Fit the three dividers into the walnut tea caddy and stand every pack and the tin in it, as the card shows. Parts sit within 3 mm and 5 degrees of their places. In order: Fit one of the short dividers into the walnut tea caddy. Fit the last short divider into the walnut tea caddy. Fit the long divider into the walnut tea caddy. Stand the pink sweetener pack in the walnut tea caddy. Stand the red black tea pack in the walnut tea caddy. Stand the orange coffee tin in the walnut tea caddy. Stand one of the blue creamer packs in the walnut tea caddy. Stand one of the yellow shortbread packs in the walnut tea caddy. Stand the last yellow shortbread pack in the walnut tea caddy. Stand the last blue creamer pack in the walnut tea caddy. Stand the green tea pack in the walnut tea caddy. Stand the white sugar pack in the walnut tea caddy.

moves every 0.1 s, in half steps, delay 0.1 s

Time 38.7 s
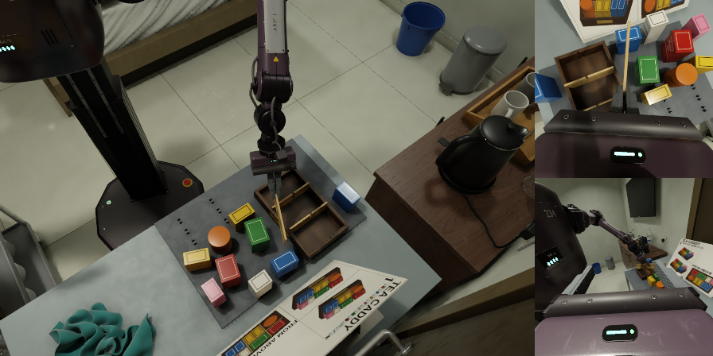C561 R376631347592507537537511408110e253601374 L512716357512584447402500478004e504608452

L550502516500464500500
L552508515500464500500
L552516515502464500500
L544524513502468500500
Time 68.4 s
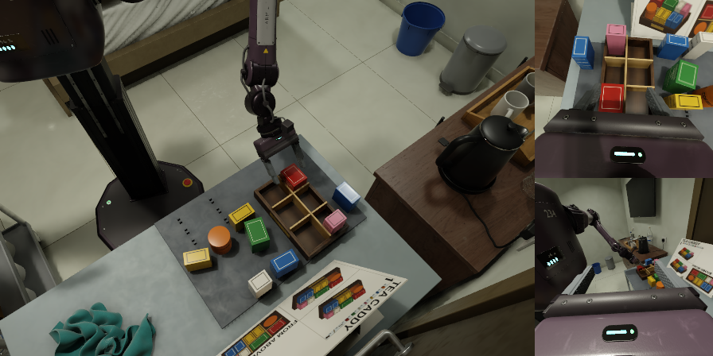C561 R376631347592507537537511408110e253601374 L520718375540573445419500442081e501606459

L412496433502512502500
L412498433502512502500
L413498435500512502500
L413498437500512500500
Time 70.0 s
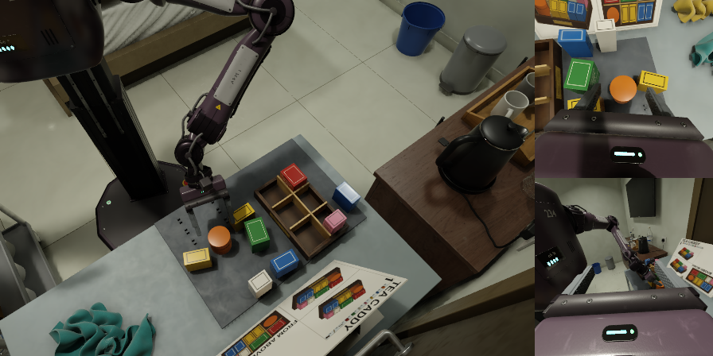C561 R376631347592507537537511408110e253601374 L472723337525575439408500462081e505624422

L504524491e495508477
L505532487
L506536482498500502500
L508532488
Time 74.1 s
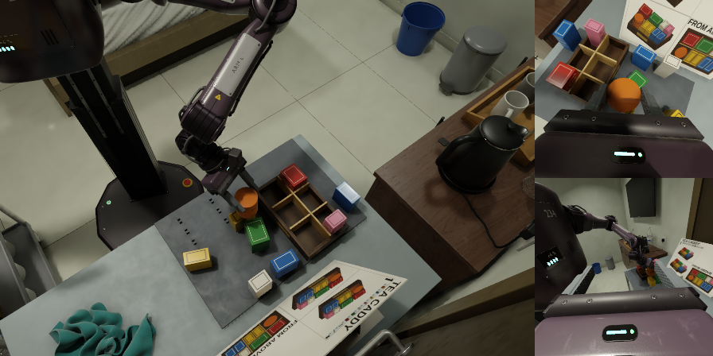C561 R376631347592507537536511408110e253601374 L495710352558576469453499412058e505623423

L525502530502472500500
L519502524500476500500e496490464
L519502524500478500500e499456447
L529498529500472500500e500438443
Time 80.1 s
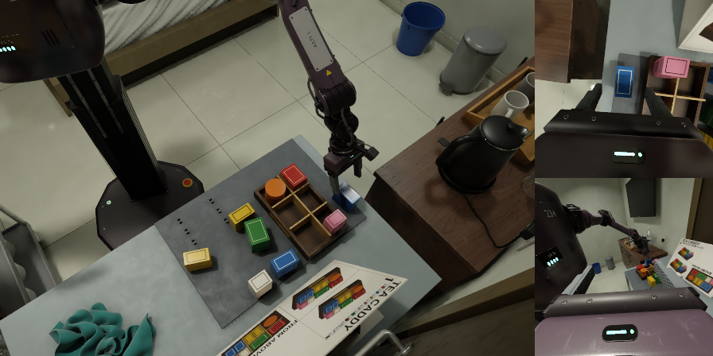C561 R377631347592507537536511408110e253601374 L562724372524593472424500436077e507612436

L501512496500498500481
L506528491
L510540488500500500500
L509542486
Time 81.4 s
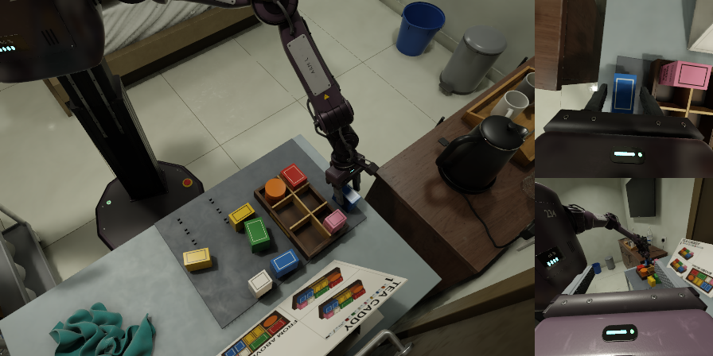C561 R377631347592507537537511408110e253601374 L565736368524593472424500435058e506619425

hold
hold
L497496503500500500475
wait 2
L498498500
hold
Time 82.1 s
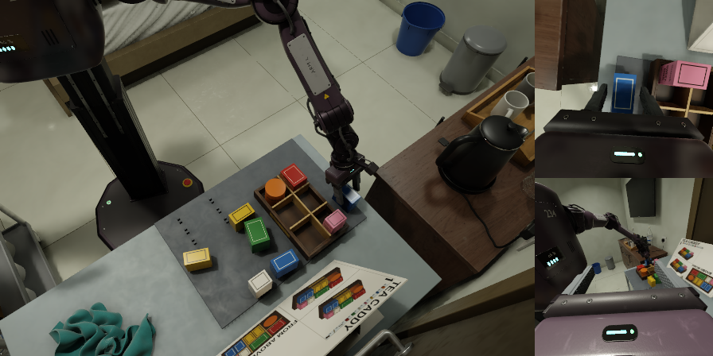C561 R377631347592507537537511408110e253601374 L565735368524593472424500435058e506618425

hold
L497498503500500500495
hold
L498490500
L496474501
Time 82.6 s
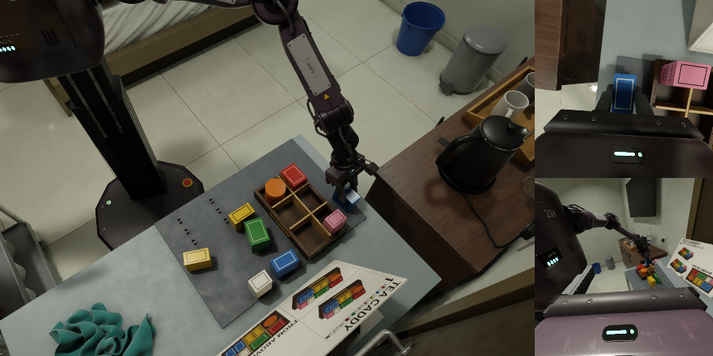C561 R377631347592507537537511408110e253601374 L565735368524593471424500435036e506619425

L496456499500496498500
L495440497500490498500
L493436495500480500500
L490442492500470500500
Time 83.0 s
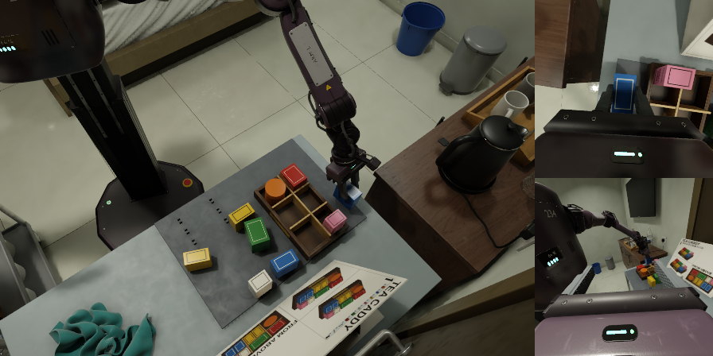C561 R377631347592507537537511408110e253601374 L565727367526593472426500433036e507614430

L488450490500464500500
L487454486500464500500
L485460485500464500500
L480466482500462500500
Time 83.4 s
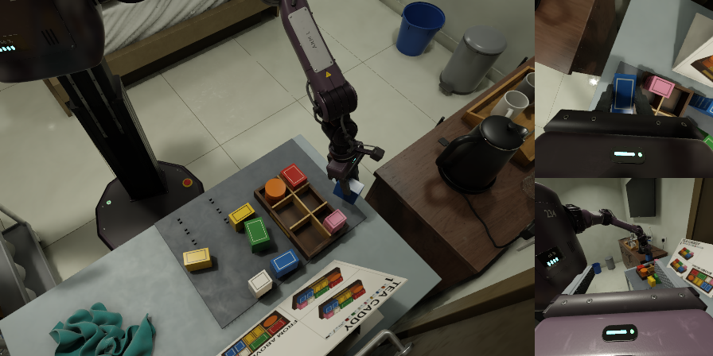C561 R376631347592507537537511408110e253601374 L563716365532593479445500416036e507611433

L479470480500462500500
L479474476500464500500
L476480474500464500500
L474484475500462500500
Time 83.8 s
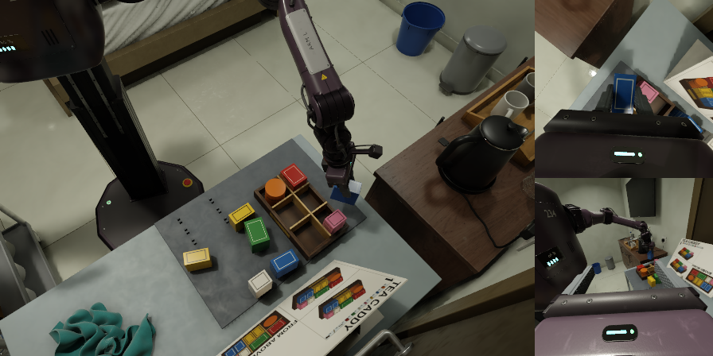C561 R377631347592507537537511408110e253601374 L559710360536593489471500404036e507610429

L474488475500464500500
L474492473500464500500
L472494473500462500500
L472496473500462500500
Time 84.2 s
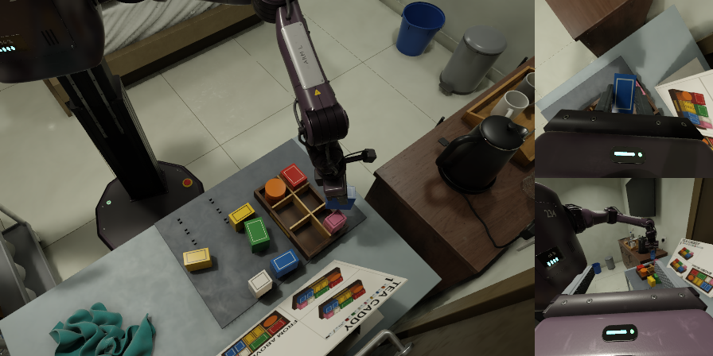C561 R376631347592507537536511408110e253601374 L553707354537593499500500400036e506611418

L472496473500464500500
L471498471500464500500
L469498470500464500500
L469498468500464500500
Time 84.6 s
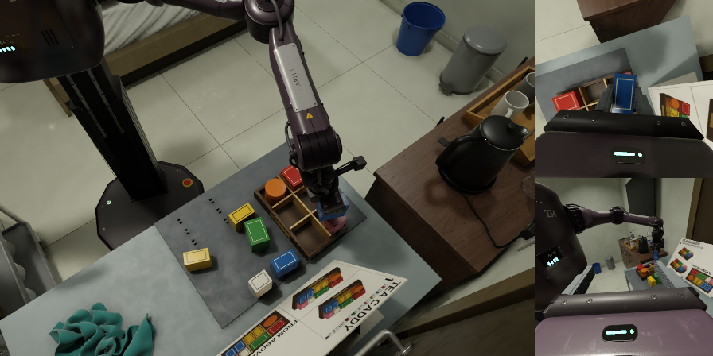C561 R376631347592507537536511408110e253601374 L548707347536593510528499404036e503613405

L469498468500464500500
L469502468500464500500
L472508473502472500500
L480512482500482500500
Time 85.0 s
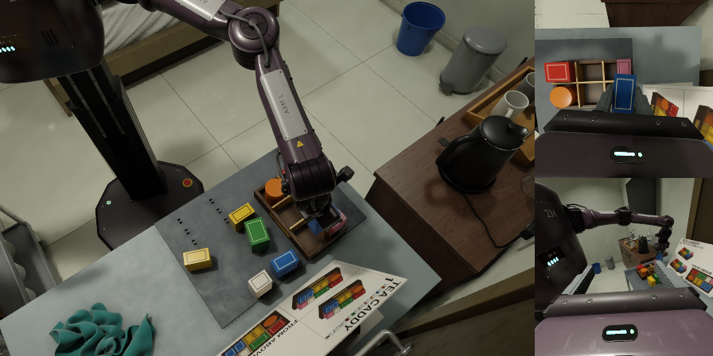C561 R376631347592507537536511408110e253601374 L541708340531593520554500416036e495617390

L489510494500490500500
L497504503
hold
L499498504
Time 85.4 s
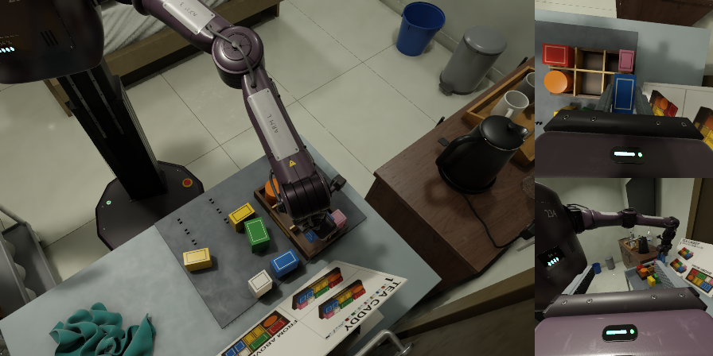C561 R376631347592507537537511408110e253600375 L539710337529593523561500421036e490619383

hold
hold
hold
L497498505
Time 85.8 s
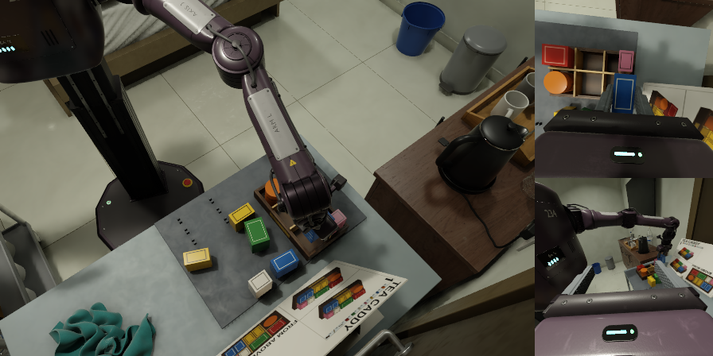C561 R376631347592507537537511408110e253600374 L539710337529593523561500421036e490620383

hold
hold
hold
hold
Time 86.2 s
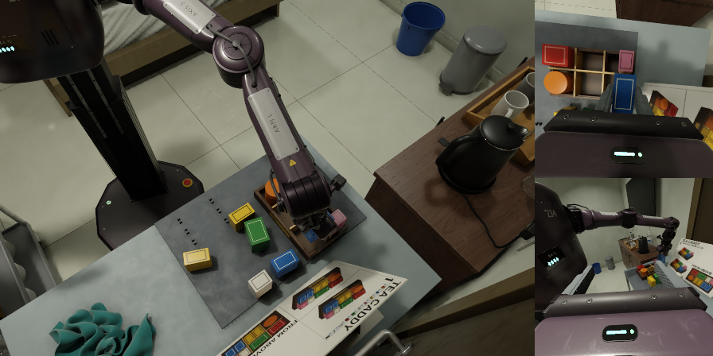C561 R376631347592507537537511408110e253600375 L539710337529593523561500421036e490620383

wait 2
Le498514502
Le497524505
hold
Le495522503
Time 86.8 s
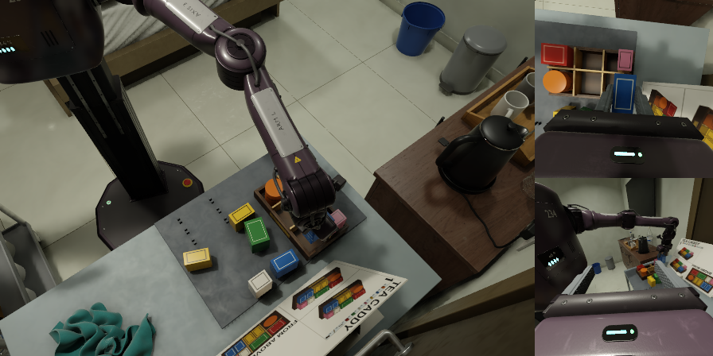C561 R376631347592507537536511408110e253601375 L539710337529593523561500421036e490621384

hold
L495500507500500500500e497518503
Le497522505
Le495522503
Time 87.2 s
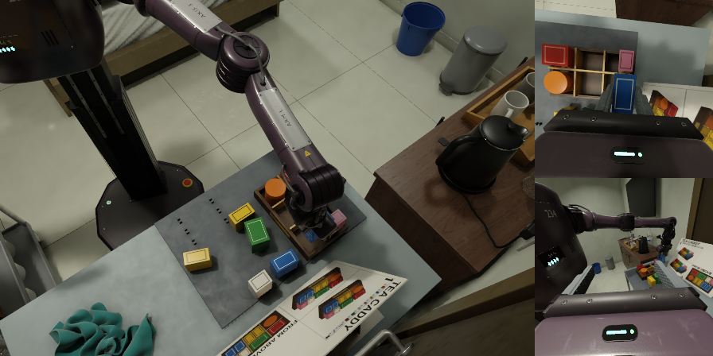C561 R376631347592507537537511408110e253601375 L539710337529593523561500421036e490625386

Le494518501
L498498502e494518501
Le494518501
Le492518502
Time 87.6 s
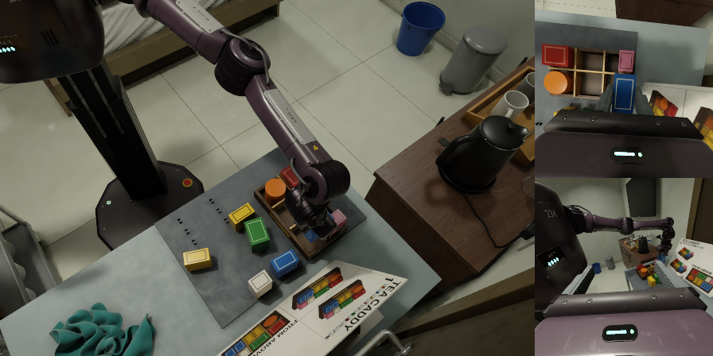C561 R376631347592507537537511408110e253601375 L539710337529593523561500421036e490630388

Le493520504
Le493520504
Le493520504
Le493522506
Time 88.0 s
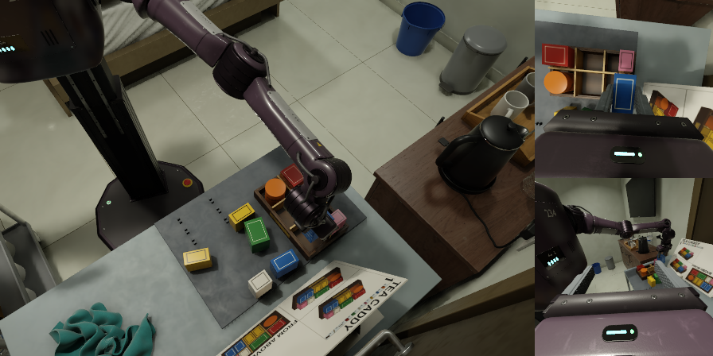C561 R376631347592507537537511408110e253600374 L539710337529593523561500421036e489635390

Le491524506
Le489524504
L497502503e491522506
L497516505e493518506
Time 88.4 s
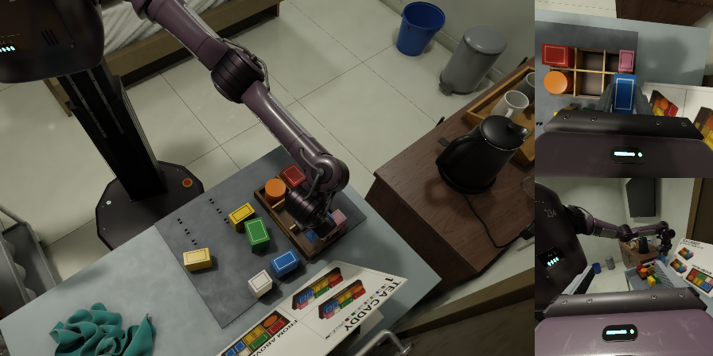C561 R376631347592507537537511408110e253600374 L539710337529593523561500421036e488640392

L498526502
L498530502
L498530502
L498530502
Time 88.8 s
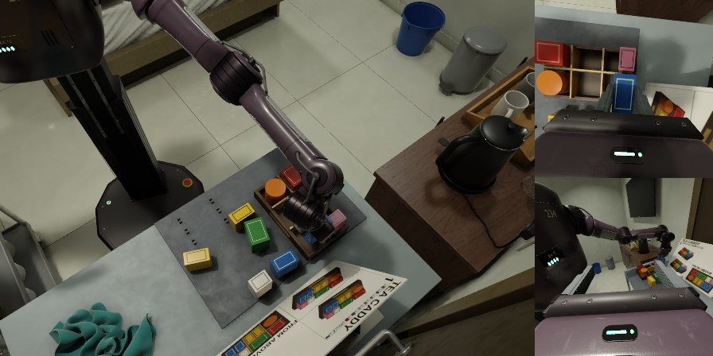C561 R376631347592507537537511408110e253601374 L539717337529593523561500421036e487643393

L498530502
L499536504
L499538504
L500538500
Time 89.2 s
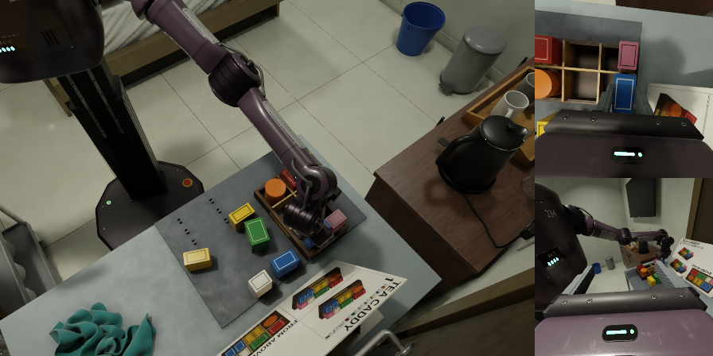C561 R376631347592507537537511408110e253601374 L539725337529593523561500421036e486644393

L501532496
L502524498
L498518500
L498510502
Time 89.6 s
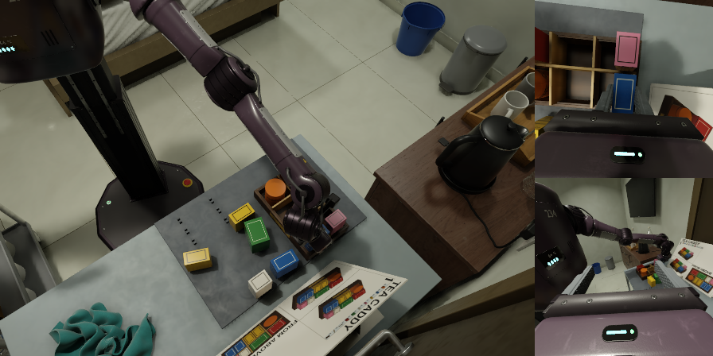C561 R376631347592507537536511408110e253601374 L540732336529593523561500421036e484644390

L499504504
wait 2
L497498503500500500540
L497498503500500500540
L497498503500500500540
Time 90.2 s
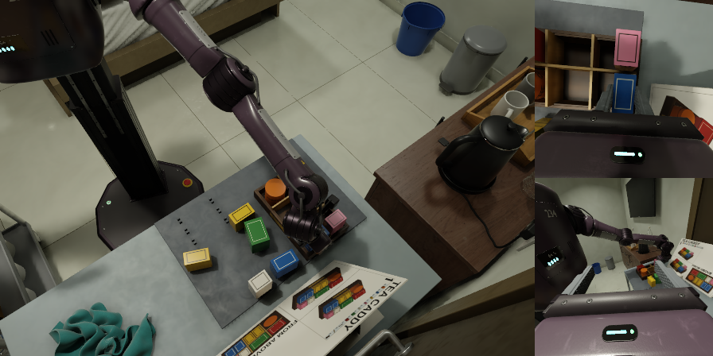C561 R376631347592507537537511408110e253601374 L540733336530593523561500421036e483645390

L497498503500500500540
L497498503500500500540
L499496504500500500536
hold
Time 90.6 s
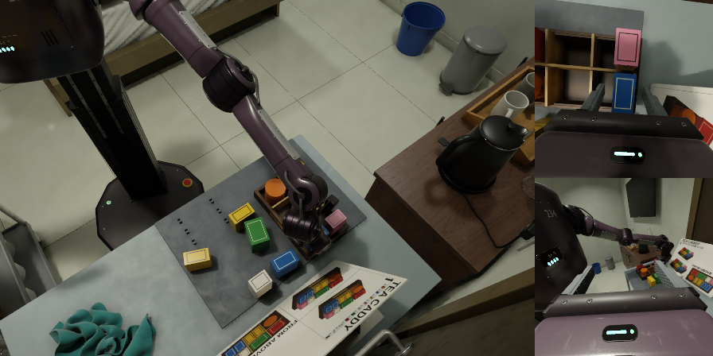C561 R376631347592507537537511408110e253601374 L539734336530593523561500421074e483645390

hold
hold
L494484501500502500500
L488466502500506498500
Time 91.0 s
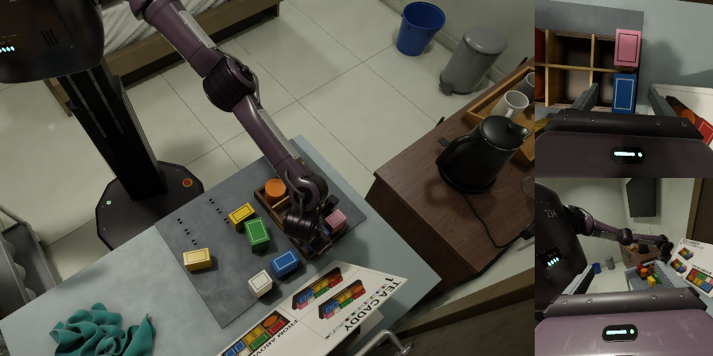C561 R376631347592507537537511408110e253601374 L539733336530593523561500421089e483645390

L476460501502516498500
L459462500503528495500
L448470497503534495500
L444482496503536495500
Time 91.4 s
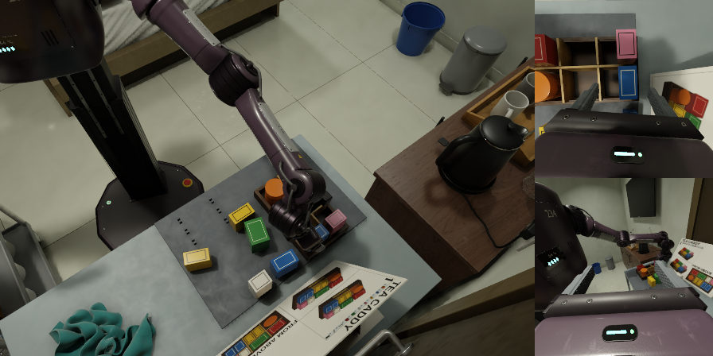C561 R376631347592507537537511408110e253601374 L533725335536591518547499412089e485648396

L446492495503536495500
L448496495503534493500
L450498494503534493500
L452498496503536493500
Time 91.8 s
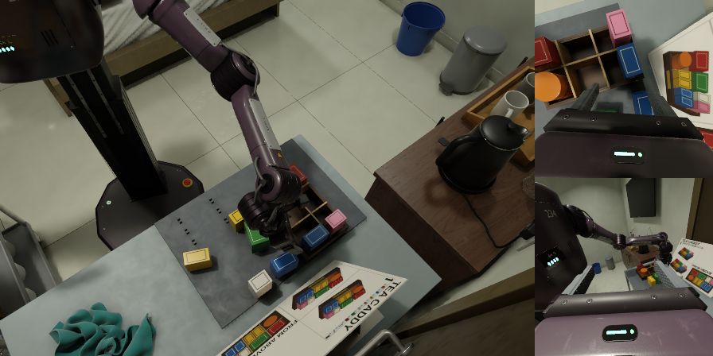C561 R376631347592507537537511408110e253601374 L521723333544589509522499402089e485653403

L453498498501536494500
L452500496499534496500
L454500495499534496500
L454498495501536494500
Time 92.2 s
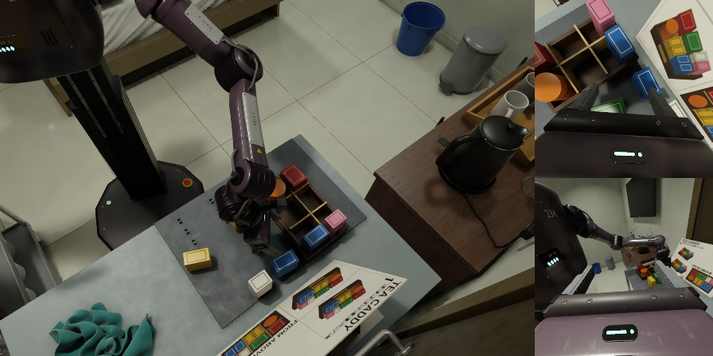C561 R376631347592507537537511408110e253601374 L511723332549587497495499400089e487654410

L454498495499536494500
L456500495499534494500
L456498495499534494500
L454498493497536495500
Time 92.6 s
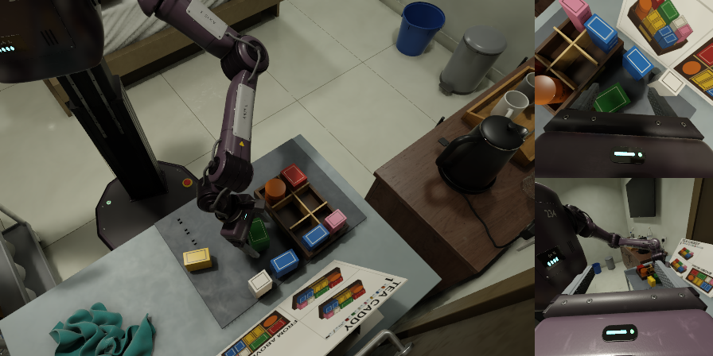C561 R376631347592507537537511408110e253601374 L501723331551584483468500405089e490652416

L454498493495536495500
L456498495495536495500
L456498495497536495500
L454500495497534495500
